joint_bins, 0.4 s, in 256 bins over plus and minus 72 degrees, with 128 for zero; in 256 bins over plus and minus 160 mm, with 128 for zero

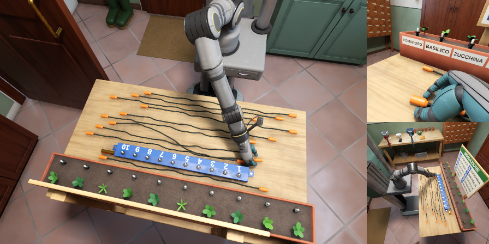R joints 19 55 35 111 -19 -19 23, 513 204 13, -3 58 -82, 100 4 0, 12, tips 13 22 105, 13 56 105, 5 36 63. Torso joints 580. Base. Camera 795 17 892, -40 -12 -91, -20 98 -4

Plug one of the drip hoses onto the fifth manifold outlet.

127 129 128 127 128 128 128 35 127 129 128 128 128 128 128 128 128 128 128 128 128
